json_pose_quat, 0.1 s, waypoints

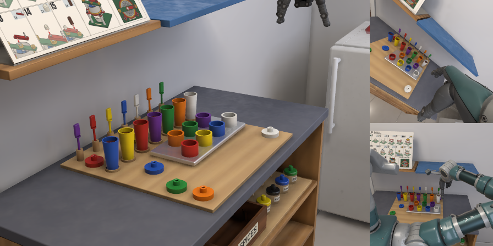R 447 -268 334, 0 0 -100, 100 0 0, 96, tips 15 -12 123, 24 105 124, 6 106 125, -10 40 66, -22 39 60. Base. Camera 27 1026 613, 47 -79 -38, -86 -50 -2
{"arm": {"position": [0.447, -0.268, 0.334], "rotation": [0.001, -0.707, -0.707, 0.001], "gripper": 0.096, "thumb": [0.015, -0.012, 0.123], "index": [0.024, 0.105, 0.124], "middle": [0.006, 0.106, 0.125], "ring": [-0.010, 0.040, 0.066], "little": [-0.022, 0.039, 0.060]}, "base": [0.000, 0.000, 0.000]}

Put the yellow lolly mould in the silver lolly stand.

{"arm": {"rotation": [0.001, -0.707, -0.707, 0.000], "middle": [0.005, 0.106, 0.125], "ring": [-0.010, 0.040, 0.067], "little": [-0.021, 0.039, 0.060]}, "base": [0.041, 0.033, 0.000]}
